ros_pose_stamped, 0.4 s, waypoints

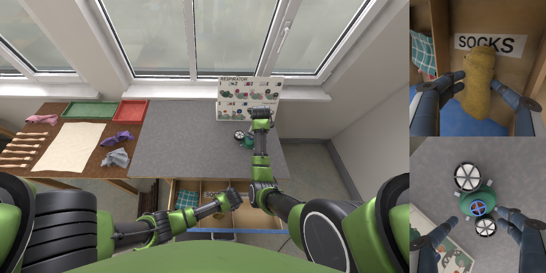R 604 -292 876, -1 0 -100, -85 53 1, 70, tips 0 -44 145, 12 43 147, -12 43 147. L 227 -89 647, 1 46 -89, -1 -89 -46, 45, tips 0 32 145, 12 -30 147, -12 -31 147. Base. Head 0 57. Camera 103 -1 1601, 54 0 -84, 0 -100 0
right_pose: {position: {x: 0.6036, y: -0.2921, z: 0.8755}, orientation: {x: 0.483, y: -0.876, z: -0.003, w: 0.006}}
right_gripper: {position: 0.0695}
right_thumb: {thumb_x: 0.0000, thumb_y: -0.0440, thumb_z: 0.1452}
right_index: {index_x: 0.0115, index_y: 0.0426, index_z: 0.1469}
right_middle: {middle_x: -0.0115, middle_y: 0.0425, middle_z: 0.1466}
left_pose: {position: {x: 0.2266, y: -0.0888, z: 0.6469}, orientation: {x: -0.971, y: 0.007, z: -0.002, w: 0.239}}
left_gripper: {position: 0.0452}
left_thumb: {thumb_x: 0.0000, thumb_y: 0.0317, thumb_z: 0.1452}
left_index: {index_x: 0.0115, index_y: -0.0301, index_z: 0.1468}
left_middle: {middle_x: -0.0115, middle_y: -0.0311, middle_z: 0.1465}
base: {forward: 0.0000, left: 0.0000, turn_left: 0.000}
head: {pan: 0.002, tilt: 0.999}

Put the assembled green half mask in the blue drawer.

right_pose: {position: {x: 0.6037, y: -0.2924, z: 0.8754}, orientation: {x: 0.483, y: -0.876, z: -0.003, w: 0.006}}
right_thumb: {thumb_x: 0.0000, thumb_y: -0.0441, thumb_z: 0.1451}
right_index: {index_x: 0.0115, index_y: 0.0429, index_z: 0.1469}
right_middle: {middle_x: -0.0115, middle_y: 0.0426, middle_z: 0.1465}
left_pose: {position: {x: 0.2269, y: -0.0978, z: 0.6507}, orientation: {x: -0.986, y: 0.008, z: -0.002, w: 0.164}}
left_gripper: {position: 0.0572}
left_thumb: {thumb_x: 0.0000, thumb_y: 0.0377, thumb_z: 0.1451}
left_index: {index_x: 0.0115, index_y: -0.0360, index_z: 0.1466}
left_middle: {middle_x: -0.0115, middle_y: -0.0361, middle_z: 0.1465}
base: {forward: 0.0001, left: 0.0001, turn_left: 0.000}
